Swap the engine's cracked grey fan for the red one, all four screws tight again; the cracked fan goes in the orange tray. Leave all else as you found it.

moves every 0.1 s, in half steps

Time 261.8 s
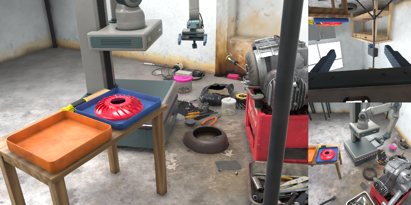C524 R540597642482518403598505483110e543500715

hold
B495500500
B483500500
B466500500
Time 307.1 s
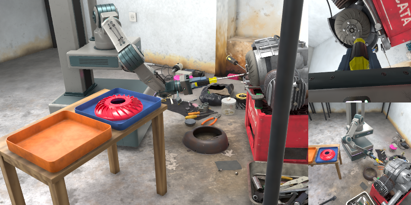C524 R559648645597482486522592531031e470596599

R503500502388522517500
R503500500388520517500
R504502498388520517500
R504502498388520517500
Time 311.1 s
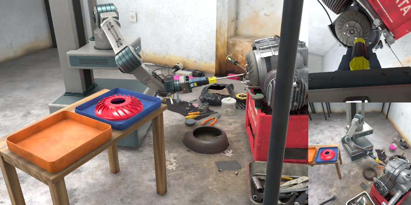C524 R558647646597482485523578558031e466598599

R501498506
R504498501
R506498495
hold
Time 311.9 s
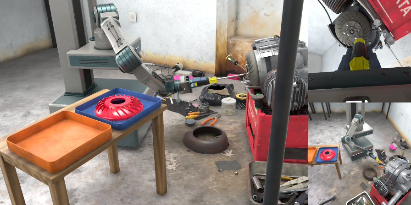C524 R559647645597482485523583551031e467598599

R503502500389520515500
R504502498387520516500
R504500498385520517500
R504502498385520517500
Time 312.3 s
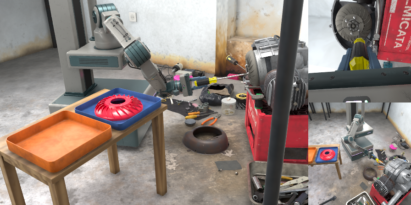C524 R559648645597481486515596476031e477592601

R504500498387520518500
R504500498388520517500
R502500497387522518500
R502500497385522517500
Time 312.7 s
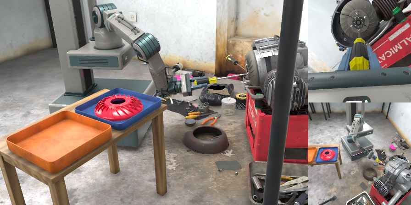C524 R559648645597482485497552415031e488586606

R502498497385520517500e543472523
R502498497385520517500e520484510
R502498497387520516500e508490503
R502496497387520516500e504490501
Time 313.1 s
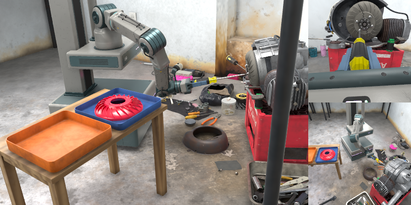C524 R559648645597482486482476405031e493582609

R502496497387522516500e503492500
R502496497392520515500e502498501
R503496500430514509500
R501498498469506504500
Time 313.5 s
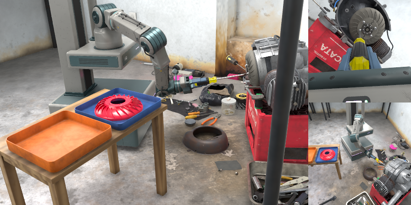C524 R559647645597482486477420444031e494581609

R494498501e487504490
R487500500507498498500e475512483
R488502503547490491500e458526475
R493502502592482486500e446532471
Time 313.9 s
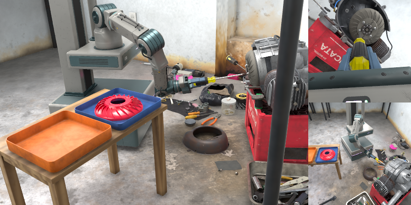C524 R557648645597482486477426436031e490584607

R500498500618478482500
R502498501625476483500e447528477
R502498501625476483500
R500500503625476483500
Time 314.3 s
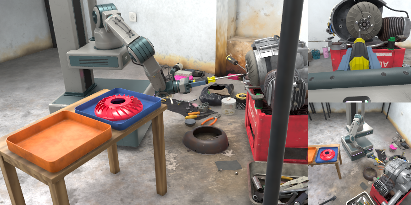C524 R557648645597482486484491402031e479590602

R499498502623476482500
R502498501624476480500
R502498501626476481500
R502500501625476483500e458530495
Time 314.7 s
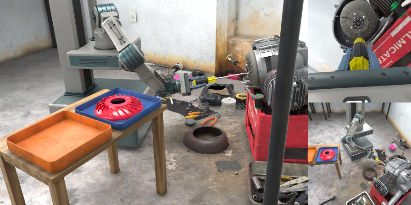C524 R558648646597482486505578437031e468597599

R500500500625476483500e477514497
R500500500625476483500e496502499
R500498500624476480500e500500500
R500500500618478482500e507496501
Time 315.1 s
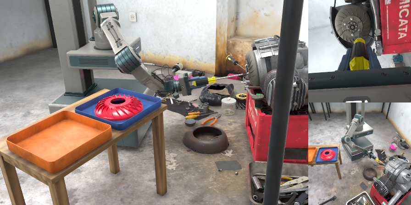C524 R558648646597482486519598509031e465599599

R503498500585484488500
R506498499548490494500e503498500
R504500498518496496500
R502500497506500499500
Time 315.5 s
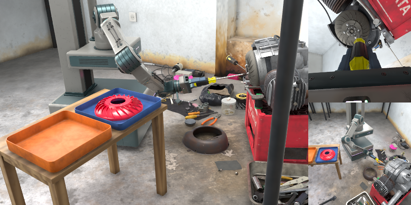C524 R558648646597482486523578559031e465599599

R502500494
hold
R502500494
R501500496
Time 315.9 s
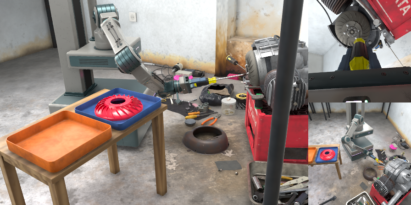C524 R558648645597482486523577559031e465598598

R499500494
R499502494
R504500498
R508498503
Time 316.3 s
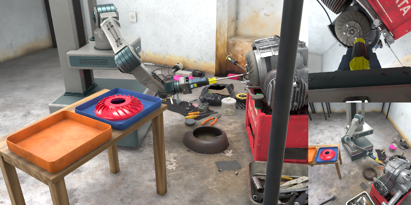C524 R558648645597482487522578559031e465598598

R506496505
hold
hold
hold
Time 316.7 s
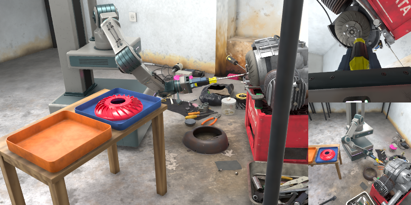C524 R559648645597482486523578559031e466598599

R503500500458508505500
R504500501413516511500
R503500502389522515500
R504500501387522516500
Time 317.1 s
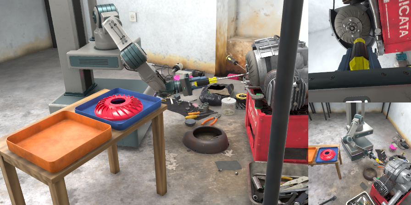C524 R559648646597482485519598506031e471595600

R503500500387522516500
R504500498385520517500
R503498500387522518500
R504500498388522517500
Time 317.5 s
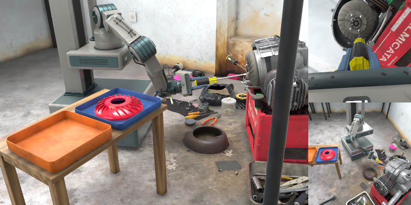C524 R559648645597482485504574433031e482589603

R504500498388520517500
R502500497387520518500
R502498497387522518500e548468527
R504498498387520518500e529480518
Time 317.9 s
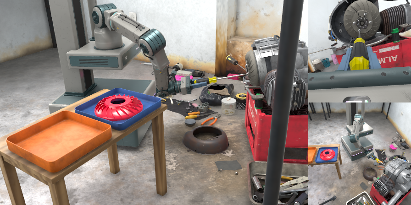C524 R559648645597481485488515402031e493583609

R502498497387520518500e506490502
R503496500388520517500e498498499
R503496500387522516500e495500496
R503496500394520516500e500498500
